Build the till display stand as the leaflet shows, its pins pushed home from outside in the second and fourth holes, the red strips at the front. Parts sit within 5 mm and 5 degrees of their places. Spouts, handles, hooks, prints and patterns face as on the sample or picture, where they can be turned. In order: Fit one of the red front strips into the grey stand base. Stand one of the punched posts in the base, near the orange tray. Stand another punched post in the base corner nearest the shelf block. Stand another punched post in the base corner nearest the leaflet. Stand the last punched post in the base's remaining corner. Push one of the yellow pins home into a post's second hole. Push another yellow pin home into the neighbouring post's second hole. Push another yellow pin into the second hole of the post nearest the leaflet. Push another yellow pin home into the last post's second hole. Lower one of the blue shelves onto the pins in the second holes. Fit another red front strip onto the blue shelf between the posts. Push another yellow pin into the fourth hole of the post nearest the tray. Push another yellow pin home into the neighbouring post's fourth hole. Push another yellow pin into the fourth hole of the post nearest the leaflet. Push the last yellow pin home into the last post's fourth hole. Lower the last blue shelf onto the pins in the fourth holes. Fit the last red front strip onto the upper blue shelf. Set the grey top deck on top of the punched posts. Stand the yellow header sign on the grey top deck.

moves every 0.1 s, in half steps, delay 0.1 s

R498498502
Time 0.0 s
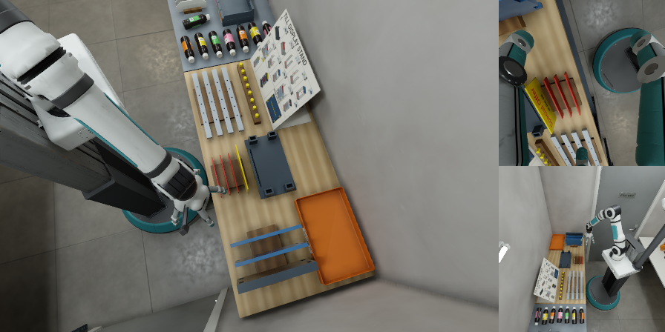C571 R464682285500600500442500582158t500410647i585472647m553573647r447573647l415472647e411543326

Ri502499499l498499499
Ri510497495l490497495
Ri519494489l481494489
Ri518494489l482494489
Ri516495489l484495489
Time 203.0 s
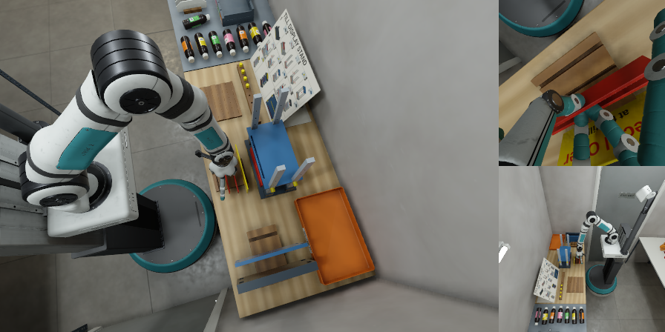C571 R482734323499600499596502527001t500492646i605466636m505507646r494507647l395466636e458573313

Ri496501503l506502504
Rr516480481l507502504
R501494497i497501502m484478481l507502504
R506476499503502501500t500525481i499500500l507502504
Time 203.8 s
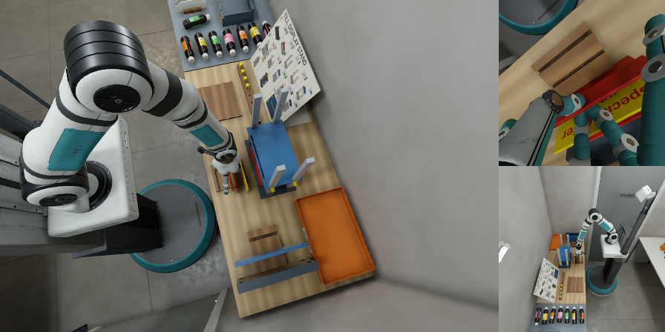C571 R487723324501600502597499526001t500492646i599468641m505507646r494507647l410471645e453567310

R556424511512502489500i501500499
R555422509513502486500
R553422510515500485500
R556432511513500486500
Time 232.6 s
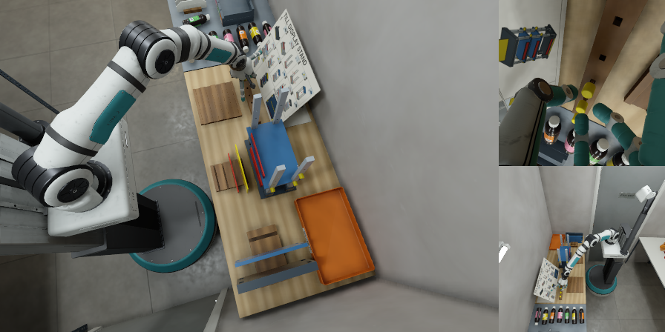C571 R502732443517591539408500538027t500479646i613463629m513518646r487517647l388464630e446607357

hold
hold
R497504499
R497512499
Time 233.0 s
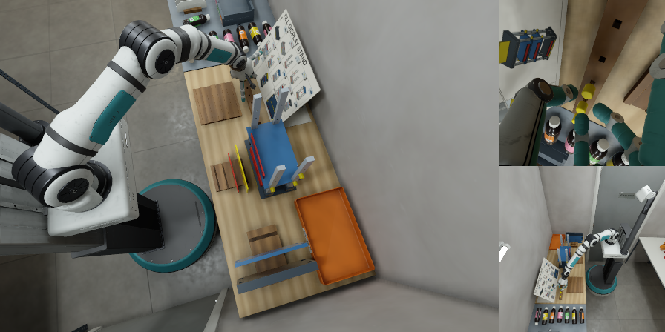C571 R502732443517591539408500538027t500479646i613463629m513518646r487517647l388464630e446607357

R497524499
R497528499t500501500m499499500r501499500
R499522498t500505500m497497500r503496500
R499512498
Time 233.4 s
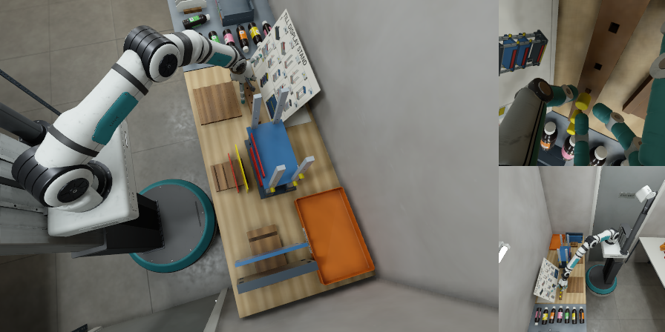C571 R502738443516591539408500538026t500479646i613463629m513517646r487517647l388464630e446611358

Rt500505500m497496500r503496500
Rt500505500m497496500r504495500
Rt500505500m497496500
Rt500505500m497496500r504495500
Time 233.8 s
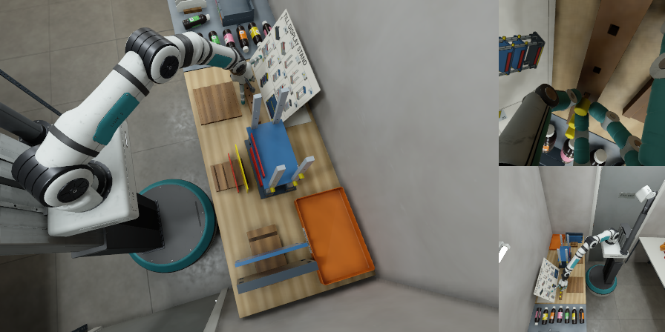C571 R502739443517591539408500538015t500486647i613463629m509513647r491512647l388464630e446613358

R498494496t500505496i499500501m497496497r504495496
R498488496t500516489i497501503m492488491r509487490l503501503
R499472498t500525481i494502506m487481484r514481483l506502505
R499456498t500526480i493503507m486480483r514480483l506502505
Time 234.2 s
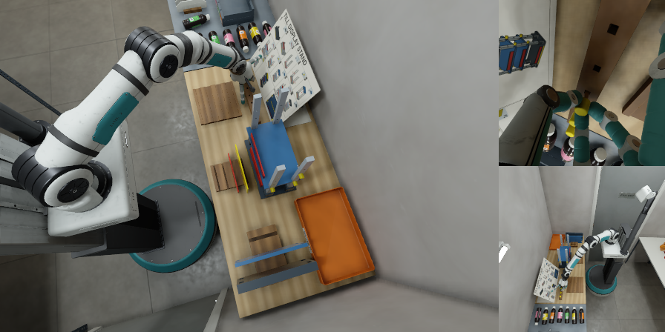C571 R502737443517591539408500538010t500487646i612463630m508512646r493510646l389464631e446612358

R499456498t500525481i493503506r514481484l506502505
R499470498i493502506l506502505
R499486498l506502505
Ri497501502l506502504
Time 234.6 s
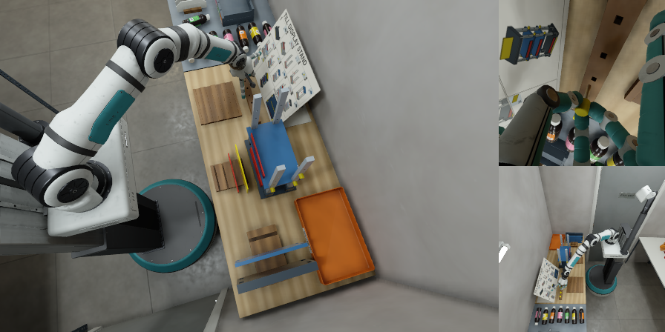C571 R502730443517591539408500538010t500488645i602467638m508512646r493510646l396466637e445606357

hold
Ri498501501
R500492496i497501502l504501502
R506472490503504501500t500524482i496501502l505502503
R512448484507510501500
